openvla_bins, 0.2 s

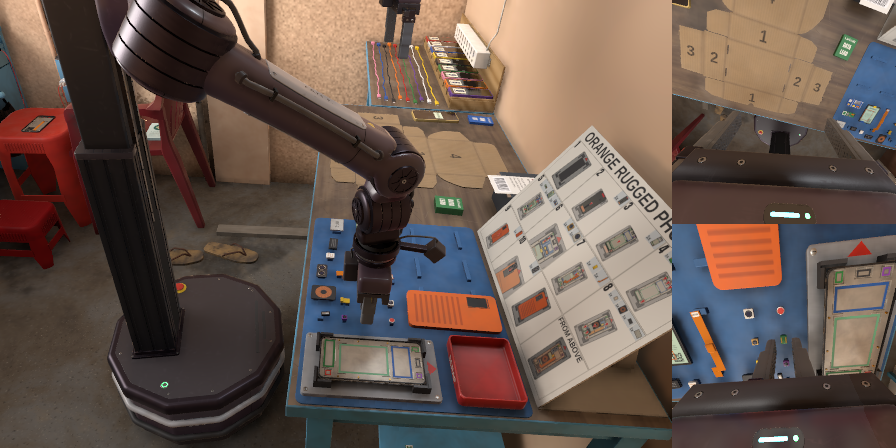R 51 143 776, -6 80 60, -4 60 -80, 20. L 131 -393 1025, -6 80 60, 16 60 -78, 110. Base. Camera 607, 6 -80 -60

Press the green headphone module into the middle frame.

128 131 131 128 126 128 46 128 128 128 128 128 128 255 128 128 128
